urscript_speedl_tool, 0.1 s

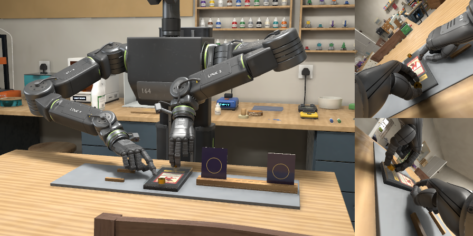R -93 349 1096, 26 89 -37, 51 -45 -73, 0, tips 28 65 79, 24 92 102, 4 34 54, -8 32 50, -19 31 46. L -1 314 1131, 0 100 0, 11 0 99, 14, tips 13 -25 105, 20 -52 105, 5 -51 105, -8 -34 56, -18 -33 50. Base. Camera 354, 0 17 99, 100 0 0

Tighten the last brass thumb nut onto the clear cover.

speedl(in_tool([0.000, 0.000, 0.000, 0.00, 0.00, 0.00]), a=5) # right
rq_move(255) # right
set_thumb([0.000, 0.000, 0.000]) # right
set_index([0.000, 0.000, 0.000]) # right
set_middle([0.000, 0.000, 0.000]) # right
set_ring([0.000, 0.000, 0.000]) # right
set_little([0.000, 0.000, 0.000]) # right
speedl(in_tool([0.009, -0.002, 0.002, 0.00, 0.04, 1.29]), a=5) # left
rq_move(255) # left
set_thumb([0.009, -0.057, -0.018]) # left
set_index([-0.008, -0.002, -0.009]) # left
set_middle([0.000, 0.000, -0.009]) # left
set_ring([0.000, 0.000, 0.000]) # left
set_little([-0.001, 0.000, -0.011]) # left
set_base([0.000, 0.000, 0.00])
